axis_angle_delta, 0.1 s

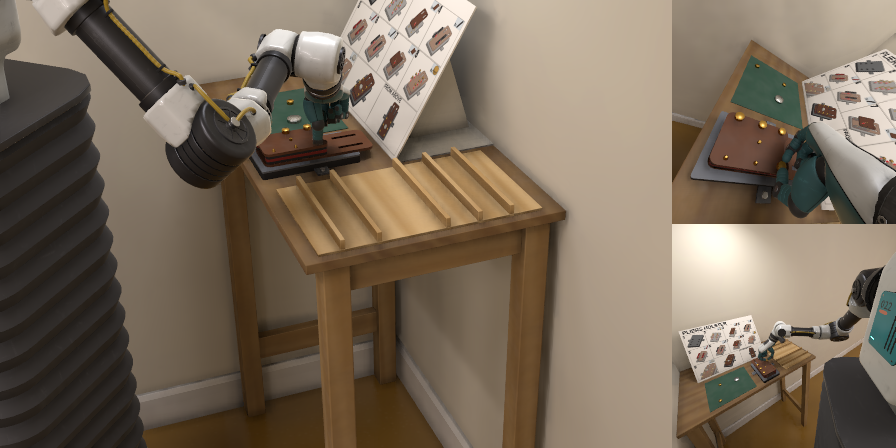R 425 -375 41, 0 0 -100, 92 40 0, 2, tips 17 34 106, 18 58 108, 7 44 66, -10 41 59, -21 41 54. Base. Camera -1104 -1148 851, 78 38 -50, 42 -91 -4

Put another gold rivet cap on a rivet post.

position: 0.0 0.0 -0.2; rotation: -0.70 0.68 -0.21 0.1; gripper: 0.0; thumb: 0.0 0.2 -0.1; index: 0.0 -0.3 -0.1; middle: 0.0 0.0 0.0; ring: 0.0 0.0 0.0; little: 0.0 0.0 0.0
base: 0.0 0.0 0.0
